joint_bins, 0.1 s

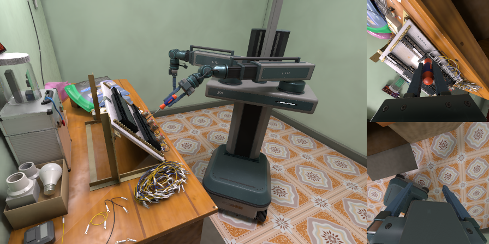R joints 103 3 17 0 -90 -38, -44 -580 783, 0 0 -100, -91 -42 0, 80. L joints -59 63 53 -20 -37 75, 454 -412 888, 58 -58 -56, 13 75 -65, 23. Torso joints 533. Camera 1267 -57 1274, -83 -28 -49, -34 94 4

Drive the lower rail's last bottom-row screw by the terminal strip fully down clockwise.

128 128 128 128 128 128 255 128 128 128 126 127 85 0 128
